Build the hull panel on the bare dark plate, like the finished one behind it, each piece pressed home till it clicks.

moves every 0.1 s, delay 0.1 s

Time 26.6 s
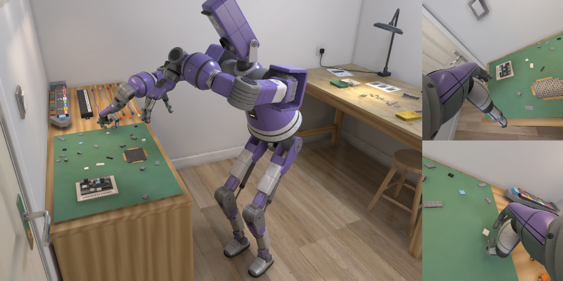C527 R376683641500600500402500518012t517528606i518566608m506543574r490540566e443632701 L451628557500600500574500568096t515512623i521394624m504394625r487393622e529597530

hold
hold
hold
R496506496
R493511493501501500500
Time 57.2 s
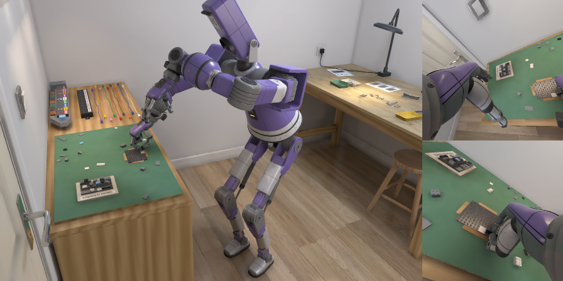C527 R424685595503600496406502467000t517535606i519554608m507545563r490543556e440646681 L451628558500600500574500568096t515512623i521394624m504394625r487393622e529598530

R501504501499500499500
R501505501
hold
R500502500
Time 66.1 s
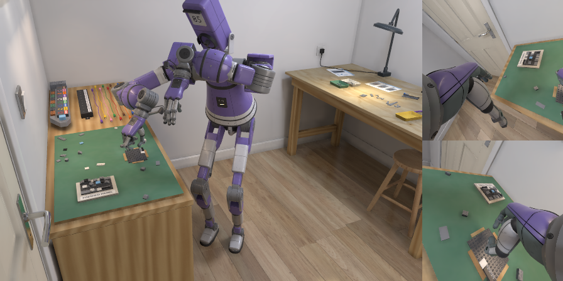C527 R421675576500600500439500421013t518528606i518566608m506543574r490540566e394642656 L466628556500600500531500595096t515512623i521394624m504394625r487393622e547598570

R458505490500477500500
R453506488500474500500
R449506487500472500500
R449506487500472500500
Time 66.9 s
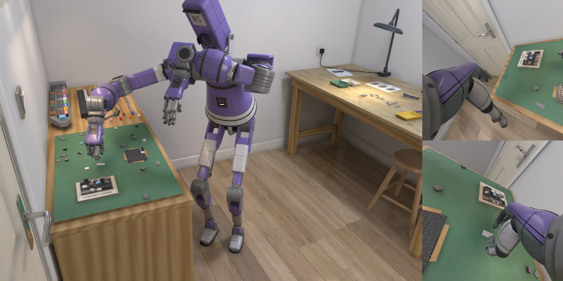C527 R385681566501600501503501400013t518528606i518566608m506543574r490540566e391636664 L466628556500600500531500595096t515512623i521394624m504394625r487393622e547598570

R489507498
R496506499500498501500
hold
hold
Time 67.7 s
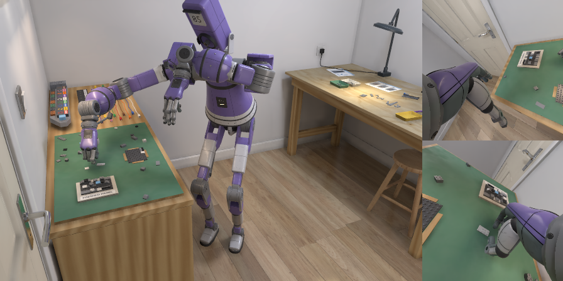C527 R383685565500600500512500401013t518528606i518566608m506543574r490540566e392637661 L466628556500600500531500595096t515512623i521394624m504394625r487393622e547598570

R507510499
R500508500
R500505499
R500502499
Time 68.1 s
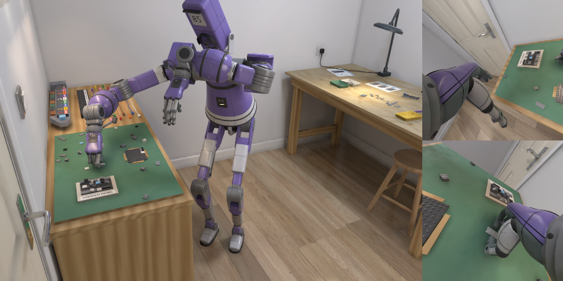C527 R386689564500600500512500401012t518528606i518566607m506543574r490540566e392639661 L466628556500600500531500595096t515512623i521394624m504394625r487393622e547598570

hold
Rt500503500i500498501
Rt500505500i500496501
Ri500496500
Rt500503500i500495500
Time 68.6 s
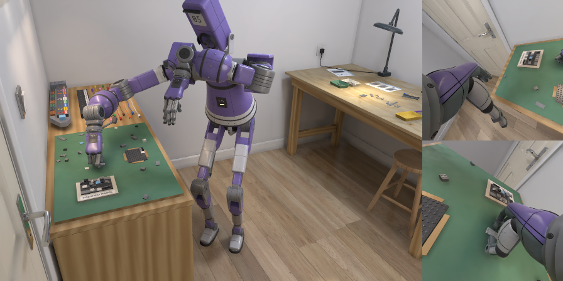C527 R386689564500600500512500401009t518530606i518564608m506543574r490540566e392640661 L466628556500600500531500595096t515512623i521394624m504394625r487393622e547598570

Rt500502500i500495500
hold
Rt500498500i500499500
Rt500501499i500498499m500500499r500500499
Rt500502498i500497498m500500497r500500497
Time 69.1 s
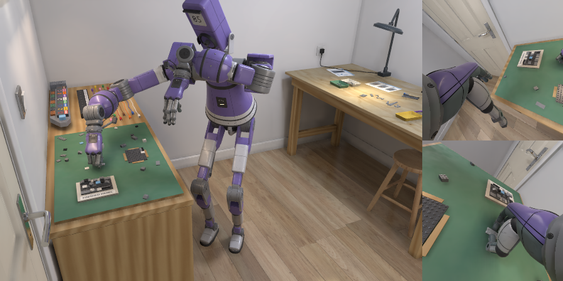C527 R386689564500600500512500401005t518532606i518559608m506543574r490540566e392640661 L466628556500600500531500595096t515512623i521394624m504394625r487393622e547598570

Rt500503499i500496499m500500497
Rt501504498i501495498m500500497r500500497
Rt500504498m500500497r500500497
R500501501t500505498m500500497r500500497
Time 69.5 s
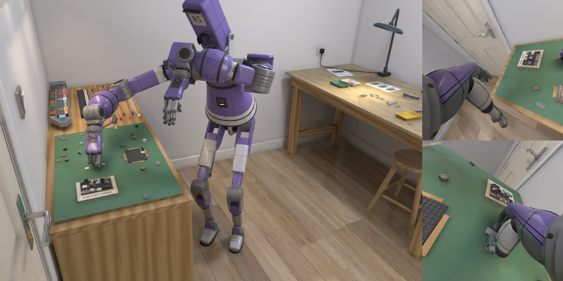C527 R386689564500600500512500401004t518533606i518559607m506543570r490540563e392640661 L466628556500600500531500595096t515512623i521394624m504394625r487393622e547598570

R500498501m500500497r500500497
R500493501
R500485500i501494498m500500497r500501497e497491500
R500480499
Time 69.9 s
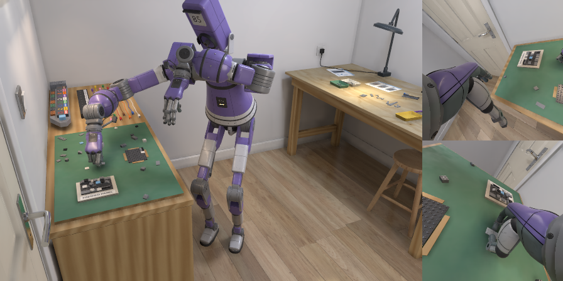C527 R386687564500600500512500401004t518533607i518559608m506543567r490540559e392639661 L466628556500600500531500595096t515512623i521394624m504394625r487393622e547598570

R500486500
R500495500m500501498r500501499
hold
hold
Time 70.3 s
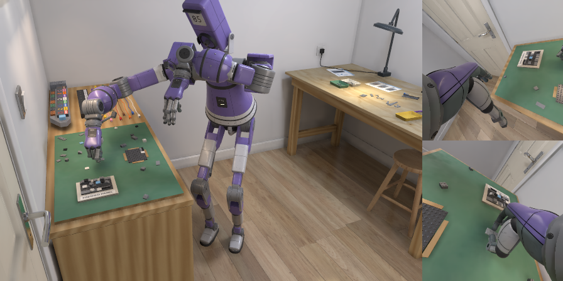C527 R386682564500600500512500401004t518533607i518559608m506544564r490542557e391636661 L466628556500600500531500595096t515512623i521394624m504394625r487393622e547597570

R502500502500503500500m500501499r500501499
R505500504500508500500
R510501507500515500500
R515501510500522499500
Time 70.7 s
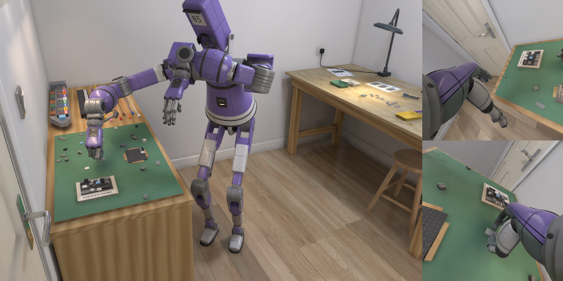C527 R387682565500600500504500400005t518533607i518559608m506545563r490543556e391636662 L466628556500600500531500595096t515512623i521394624m504394625r487393622e547597570

R519501513500528499500
R521502515500532498500
R522502515499534498500
R523501516498535498500
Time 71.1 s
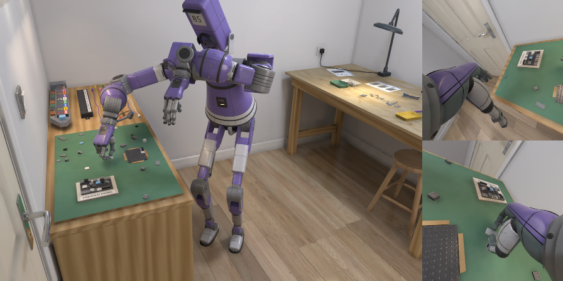C527 R395683571502600500465500406005t518533607i518559608m506545563r490543556e390636668 L466628556500600500531500595096t515512623i521394624m504394625r487393622e547597570

R522501515498535499500
R522501515499535499500
R522502514499534499500e508515480
R521503514500531499500
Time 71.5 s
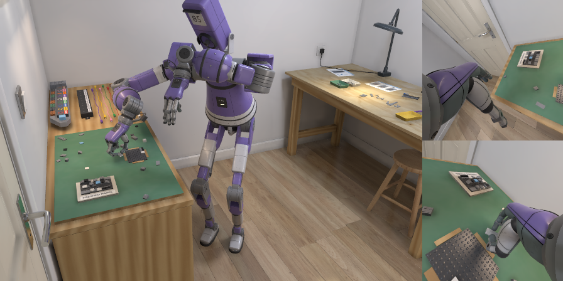C527 R404683577502600496424499435005t518533607i518559608m506545563r490543556e392641667 L466628556500600500531500595096t515512623i521394624m504394625r487393622e547597570

R517504511500525499500
R513505509500520499500
R508506505500512500500
R504505502501506500500
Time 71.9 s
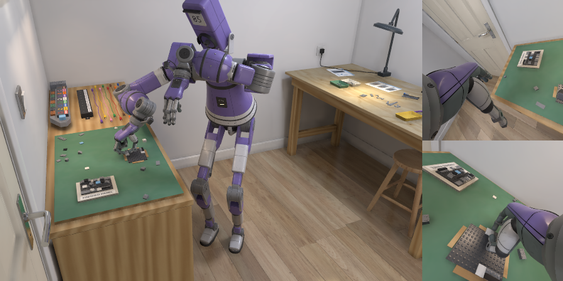C527 R410685582501600494407499463005t518533607i518559608m506545563r490543556e395646660 L466628556500600500531500595096t515512623i521394624m504394625r487393622e547598570

R502504501
hold
hold
hold
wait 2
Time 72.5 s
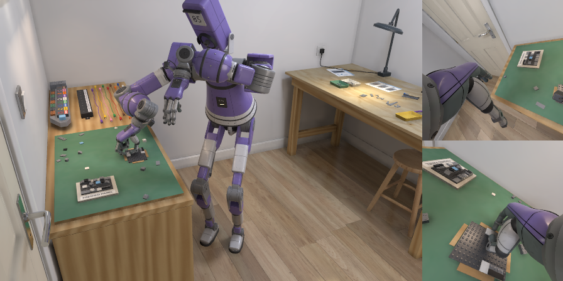C527 R411686582501600495406499466005t518533607i518559608m506545563r490543556e397648658 L466628556500600500531500595096t515512623i521394624m504394625r487393622e547598570

hold
R500501500499501501500
R500503500
R501504500
R500503500
hold
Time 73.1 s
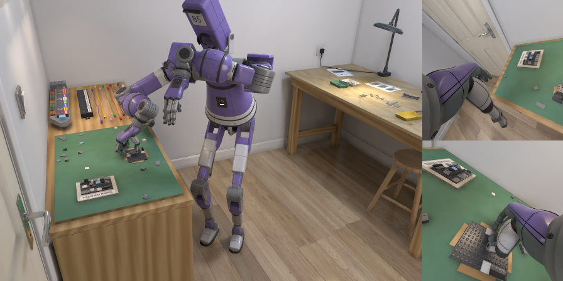C527 R411687582500600494406498467005t518533607i518559608m506545563r490543556e397649658 L466628556500600500531500595096t515512623i521394624m504394625r487393622e547598570

R499501500
R499501500
R499501500
R498501499
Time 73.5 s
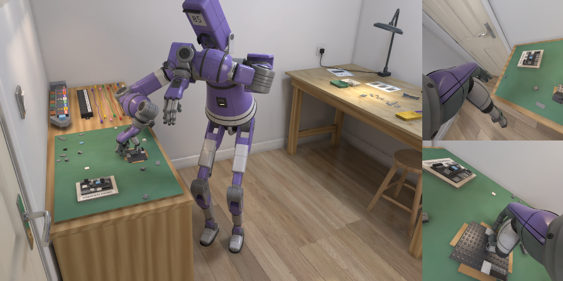C527 R411687582500600494406498467005t518533607i518559608m506545563r490543556e397649659 L466628556500600500531500595096t515512623i521394624m504394625r487393622e547598570

hold
hold
R499501500
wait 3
R499502500t501508496i501491495m500499501r500500501
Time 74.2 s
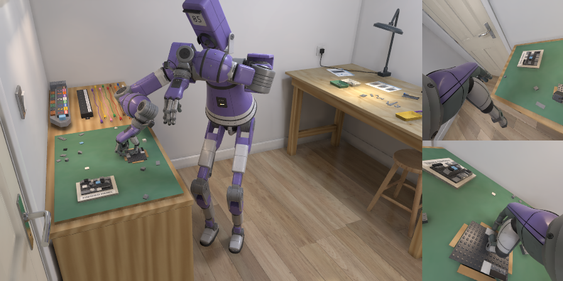C527 R411687582500600494406498467005t518533607i518559608m506545563r490543556e397649659 L466628556500600500531500595096t515512623i521394624m504394625r487393622e547598570

R500503500
R500502500t501503499i501497499m500500501
R500501500t500499500i500501500m500501499r500500499
R500498500503500500500t500498500r500500499
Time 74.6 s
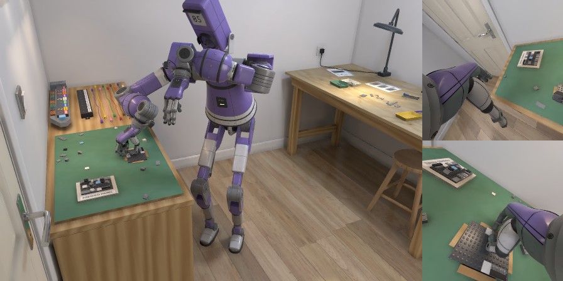C527 R411687582500600494406498467005t518533607i518559608m506545564r490543557e397649659 L466628556500600500531500595096t515512623i521394624m504394625r487393622e547598570

R500495499506500500500t500503499i500497499m500499511r500497509
R501495499505500500500t500506498i501495498m500498510r500498508
Rt500506498i501494498m500499506r500499505
R500500500t500502501i501497501m500500503r500500503
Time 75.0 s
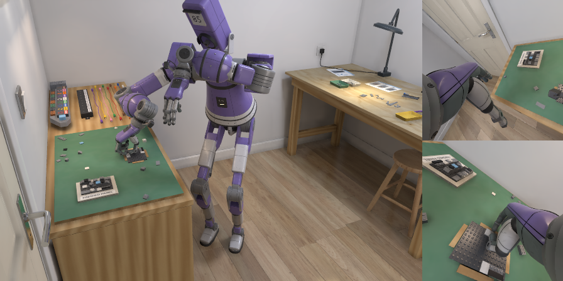C527 R411686582500600500406500467000t518536605i519556607m507543572r490540563e397648656 L466628556500600500531500595096t515512623i521394624m504394625r487393622e547598570

Rt500501501i500497501
Rt500501501i500497501
Rt500503500
Rt500504500
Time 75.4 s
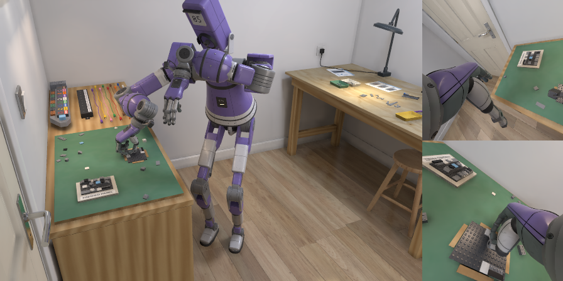C527 R411686582500600500406500467000t518538606i519552608m507543574r490540566e397648656 L466628556500600500531500595096t515512623i521394624m504394625r487393622e547598570

Rt500504500
R503501500t500500499i500498499
R505503500t500502499i501496498m500500498r500500498
R505509500m500500497r500500497
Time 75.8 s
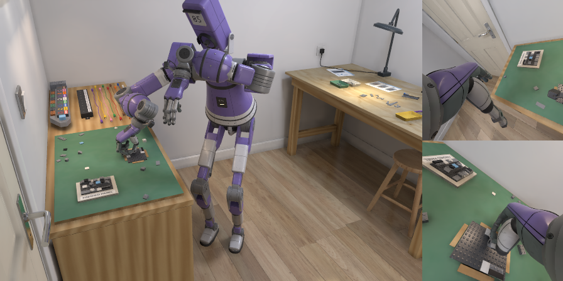C527 R412686582500600499406500467000t518539606i519552608m507543574r490540566e398649656 L466628556500600500531500595096t515512623i521394624m504394625r487393622e547598570

R502515501t500502499m500500497r500500497
R501520501t501504498i501496498m500500497r500501498
R501524501t501510496i501491496r500501498
R502524501t502515493i502487494m500500497r500500497
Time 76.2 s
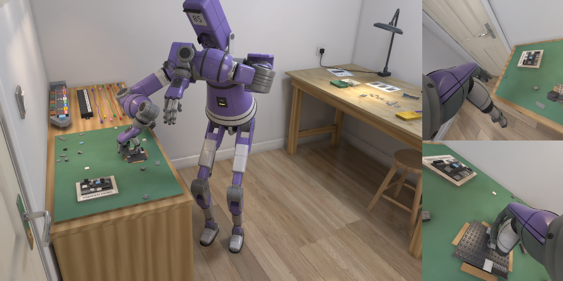C527 R412687582499600497405498468000t518539604i520550604m507543570r490541562e398650656 L466628556500600500531500595096t515512623i521394624m504394625r487393622e547597570

Rm500500497r500500497
Rm500500497
Rm500500497r500501497
R502521502i502488495e501502499
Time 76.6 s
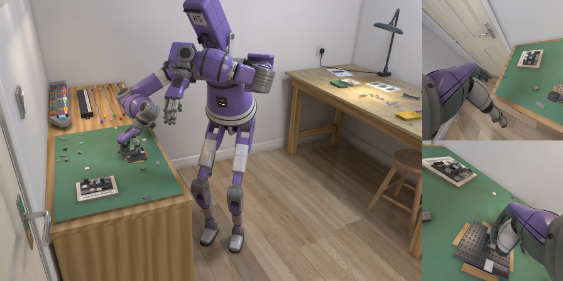C527 R412688582499600496405497467000t518539603i520550604m507543566r490541559e398650656 L466628556500600500531500595096t515512623i521394624m504394625r487393622e547598570

R502510501t501511496i501492497m500500501r500500501
R502499502t500498503i499501504m499500509r500498509
R501497504t500501503i499500503
R501499506t500503502
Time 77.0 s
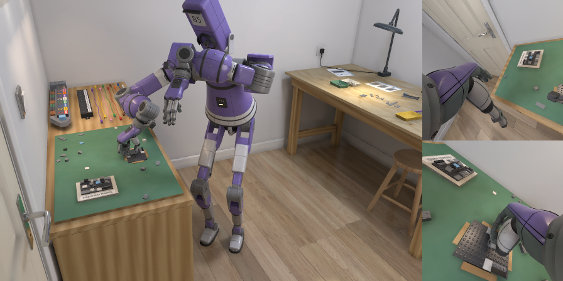C527 R412687582500600499406500467000t517539605i520551607m506543571r490540563e398649656 L466628556500600500531500595096t515512623i521394624m504394625r487393622e547598570

R500507505501500500500t501500500
R500514502t501502498i501497498m500501499r500501499
R500519501m500500498r500500497
R501522501t500506498i500496500m500500497r500500497
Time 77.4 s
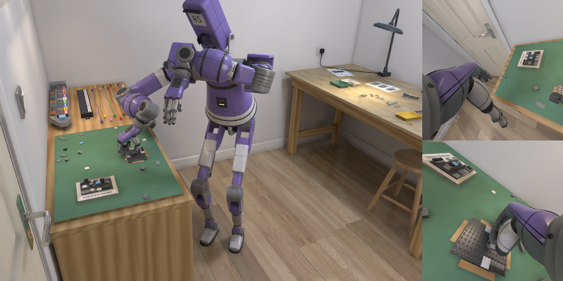C527 R412688583499600498406499467000t518538606i520550605m506544573r490540565e397649657 L466628556500600500531500595096t515512623i521394624m504394625r487393622e547598570

R502522501t500507498i500496501r500500497
Rm500500498r500501498
Rt501508498i501495501m500500498r500501498
hold
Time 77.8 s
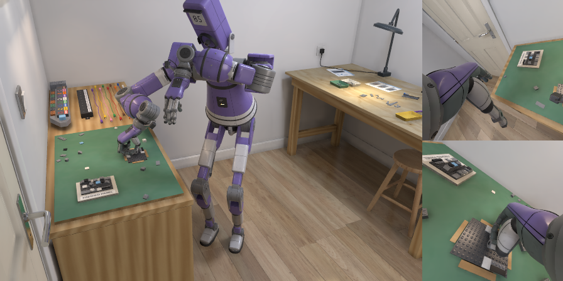C527 R412688583499600497405498468000t517538605i520550603m506543570r490541562e397649657 L466628556500600500531500595096t515512623i521394624m504394625r487393622e547598570

R502519501t501509498i500495501
R501507501t500506499i498499503m500500501r500500501
R501495501t500501501i497505505m500500503r500499503
R500490501t500491501i497515504m500500502r500499505
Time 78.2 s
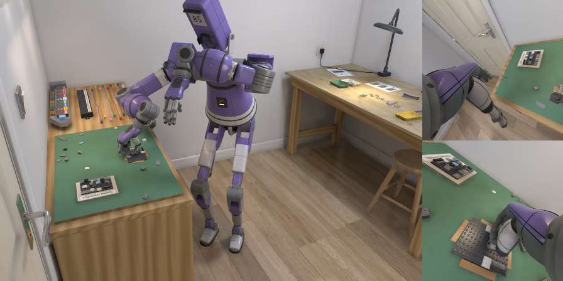C527 R412688583500600499406500467000t517538605i520550604m506543569r490541562e397649657 L466628556500600500531500595096t515512623i521394624m504394625r487393622e547598570

R498488501501499500500t500490502i498516503m500500502
R491488500500496500500t500491502m500500502e493488506
R482488500500493500500t500496500m500500502
R469490501500488500500i500501500m500500502
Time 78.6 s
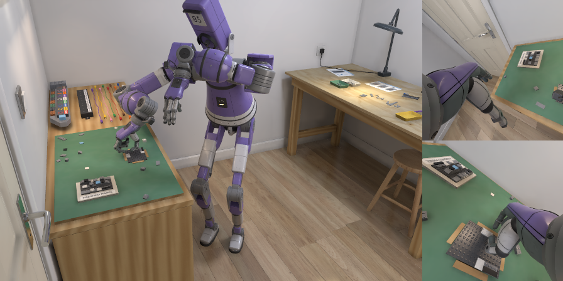C527 R410683584500600500407500464011t517529607i518566608m506543572r490540566e396647657 L466628556500600500531500595096t515512623i521394624m504394625r487393622e547598570

R458492501500484500500
R449496502500480500500
R444498502500478500500
R443500502499477500500
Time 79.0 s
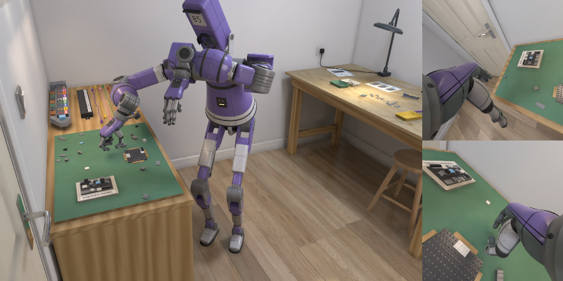C527 R392680584500600501418501442012t517528606i518566608m506543574r490540566e391638669 L466628556500600500531500595096t515512623i521394624m504394625r487393622e547598570

R441500502499477500500
R442500502499477500500
R441500502500477500500
R440500501499477500500
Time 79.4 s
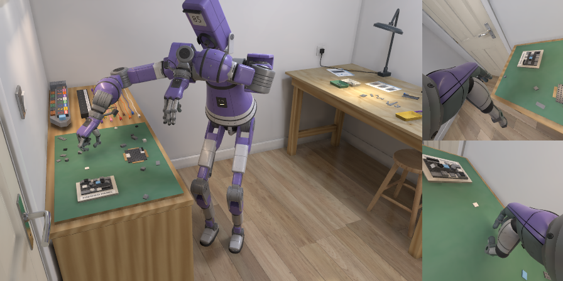C527 R369680584500600501442501419012t517528606i518566608m506543574r490540566e388630679 L466628556500600500531500595096t515512623i521394624m504394625r487393622e547598570

R442500501499477500500
R446501502499479501500e501506475
R450503501500480501500e504506464
R461505501500484501500
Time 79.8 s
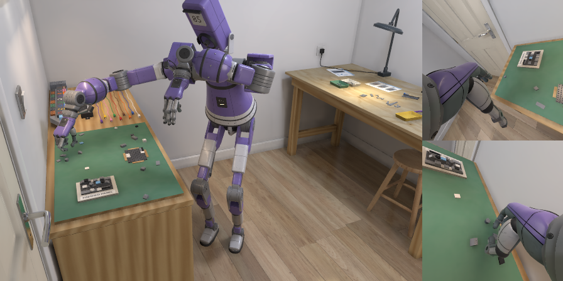C527 R345680585501600500469500405012t517528606i518566608m506543574r490540566e388631673 L466628556500600500531500595096t515512623i521394624m504394625r487393622e547598570

R475508501500489501500
R486507501500494501500
R494505501
hold
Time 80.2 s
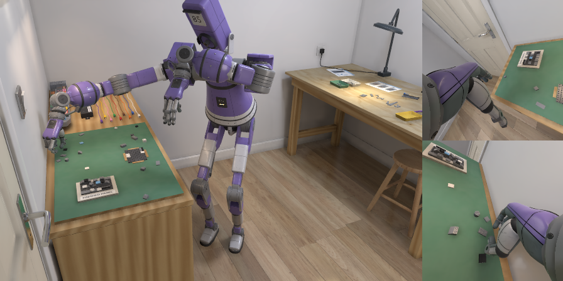C527 R336683584501600499483500402012t517528606i518566608m506543574r490540566e390632660 L466628556500600500531500595096t515512623i521394624m504394625r487393622e547598570

R499502500
R500501500
hold
hold
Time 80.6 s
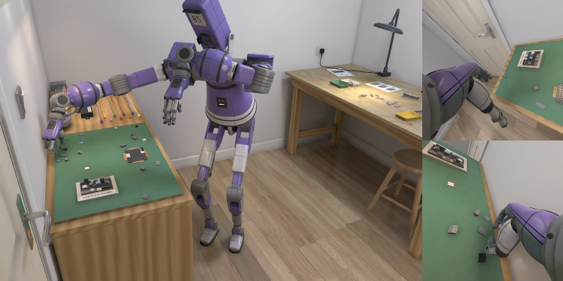C527 R336683585500600500482500402012t517528606i518566608m506543574r490540566e391633659 L466628556500600500531500595096t515512623i521394624m504394625r487393622e547598570

hold
R508506496
R515511493500499500500
R512512495
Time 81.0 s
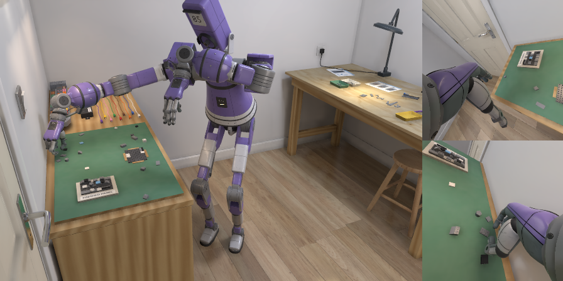C527 R338685584500600500483500402012t517528606i518566608m506543574r490540566e391633660 L466628556500600500531500595096t515512623i521394624m504394625r487393622e547598570

R505510498
R501507499
R500506499
hold
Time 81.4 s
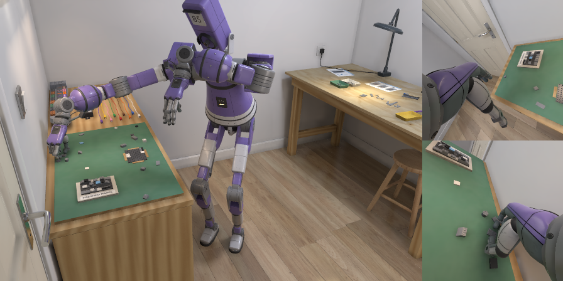C527 R340688583500600500483500401012t517528606i518566608m506543574r490540566e391635661 L466628556500600500531500595096t515512623i521394624m504394625r487393622e547598570

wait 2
Rt500505500i500495500
hold
R500501501
Ri500496500
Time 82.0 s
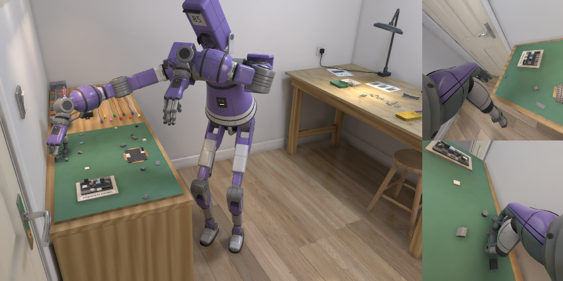C527 R340689582500600500483500401007t517531606i518562607m506543574r490540566e391636660 L466628556500600500531500595096t515512623i521394624m504394625r487393622e547598570

Rt500501500i500496501
Rt500502500i500496501
Rt500499499i500499499
Rt500502498i500498498m500500499r500500498
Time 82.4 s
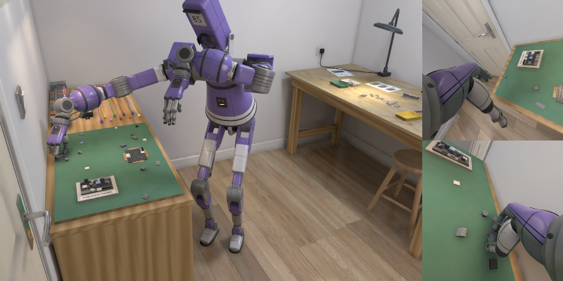C527 R340688583500600500483500401004t517533607i518559608m506543574r490540566e391635661 L466628556500600500531500595096t515512623i521394624m504394625r487393622e547598570

Rt501504497i501496497m500500497r500500497
Rt501504498r500500497
Rt501504498m500500497r500500497
Rt500504498m500500497r500500497
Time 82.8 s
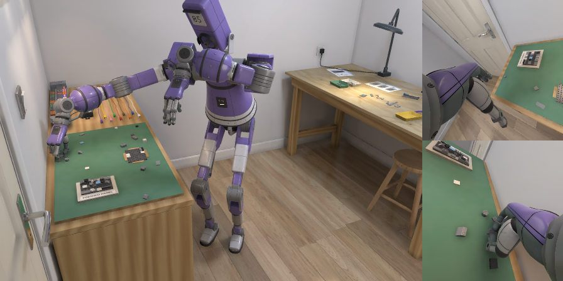C527 R340689583500600500483500401004t518533606i518560607m506543571r490540563e391636661 L466628556500600500531500595096t515512623i521394624m504394625r487393622e547598570

R500499500m500500497r500500497
R500495500m500500497r500500497
R500488499
R500481499m500500497r500501497
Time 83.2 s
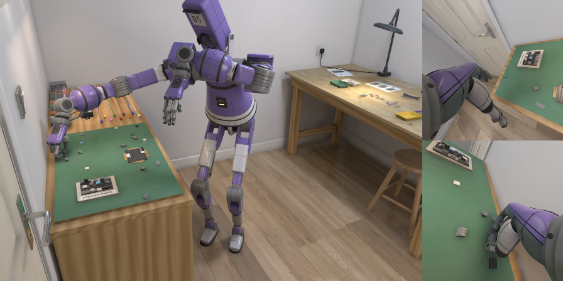C527 R340688583500600500483500401004t518533606i518560607m506543567r490540559e391635661 L466628556500600500531500595096t515512623i521394624m504394625r487393622e547598570

R500483500
hold
R500497500m500501498r500501499
hold
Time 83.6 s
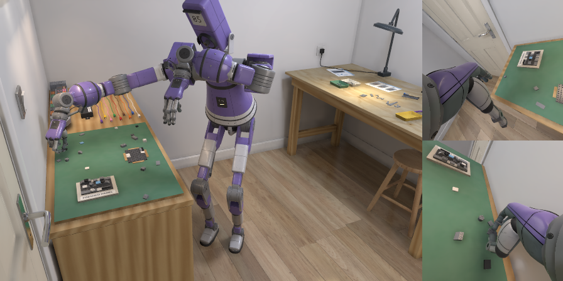C527 R340682583500600500483500401004t518533606i518560607m506543565r490541557e390633662 L466628556500600500531500595096t515512623i521394624m504394625r487393622e547598570

hold
R507501500500503500500m500501499r500501500
R515501500500506500500
R529501500500510500500
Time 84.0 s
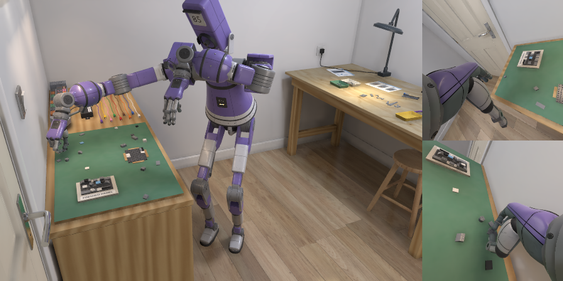C527 R342682583500600500481500402005t518533606i518560607m506545563r490542556e390633663 L466628556500600500531500595096t515512623i521394624m504394625r487393622e547598570

R541500500500513500500
R555501501500517499500
R564501501500520498500
R566502500499521498500
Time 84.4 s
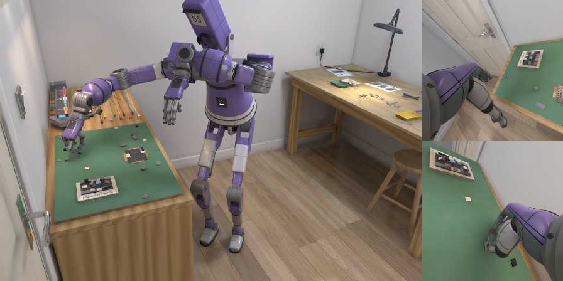C527 R360683583500600500461500408005t518533606i518560607m506545563r490543556e388631676 L466628556500600500531500595096t515512623i521394624m504394625r487393622e547598570

R568502499499522498500
R567501499500523498500e501508491
R565500499500522498500
R566500499499522499500
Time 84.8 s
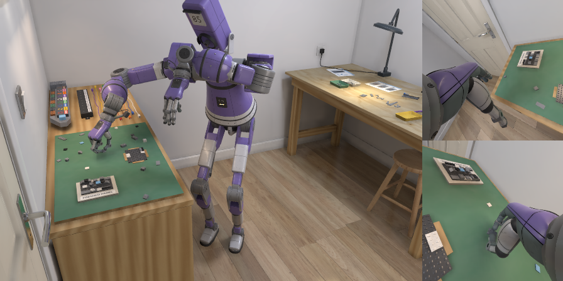C527 R387683584502600499435501424005t518533606i518560607m506545563r490543556e389631679 L466628556500600500531500595096t515512623i521394624m504394625r487393622e547598570

R566502500500522498500
R563502500500521498500
R561502500500520499500
R550504500500517499500
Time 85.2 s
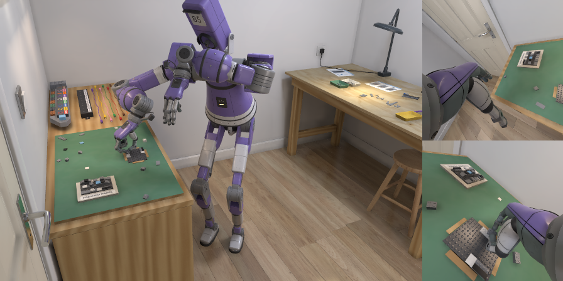C527 R413684584503600497415501447005t518533606i518560607m506545563r490543556e393642666 L466628556500600500531500595096t515512623i521394624m504394625r487393622e547598570

R539505500501513499500e520521466
R524505500501508499500
R512504499
R504504499
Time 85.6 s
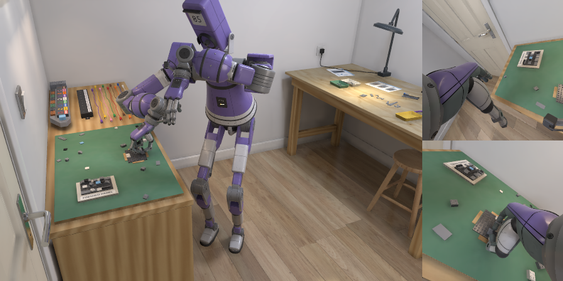C527 R427685585503600496408501462005t518533606i518560607m506545563r490543556e400652653 L466628556500600500531500595096t515512623i521394624m504394625r487393622e547597570

hold
hold
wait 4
R500502501
R500503501
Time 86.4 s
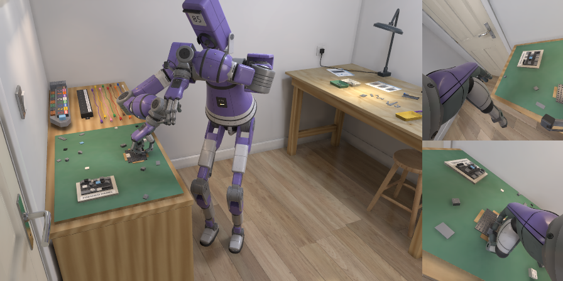C527 R427686585503600497408502461005t518533606i518560607m506545563r490543556e401653652 L466628556500600500531500595096t515512623i521394624m504394625r487393622e547598570

R500504502
hold
R500502501
hold
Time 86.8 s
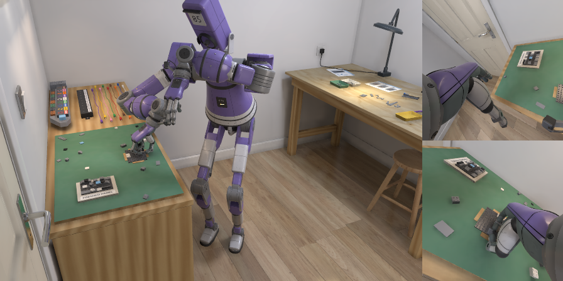C527 R427687585503600497408502461005t518533606i518560607m506545563r490543556e401653653 L466628556500600500531500595096t515512623i521394624m504394625r487393622e547598570

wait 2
R499501500
R498501500
hold
R498500500
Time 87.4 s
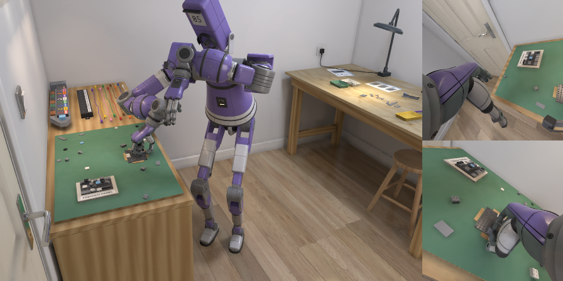C527 R427688585503600497408502461005t518533606i518560607m506545563r490543556e401653653 L466628556500600500531500595096t515512623i521394624m504394625r487393622e547598570

hold
hold
hold
hold
